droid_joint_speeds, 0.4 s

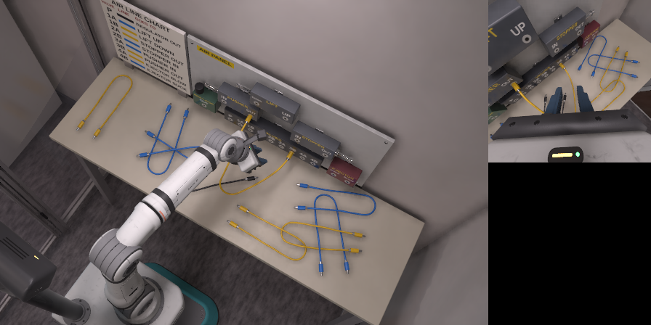R joints 8 1 96 -19 53 35, 575 -127 1152, 47 -32 -82, -57 -82 0, 28. Torso joints 371. Base. Camera 12 -357 2536, 35 17 -92, 53 -85 4

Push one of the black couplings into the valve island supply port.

[-0.21, 0.26, 0.44, -0.62, -0.36, 1.16, 0.74, 0.000, 0.000, 0.000, 0.000]
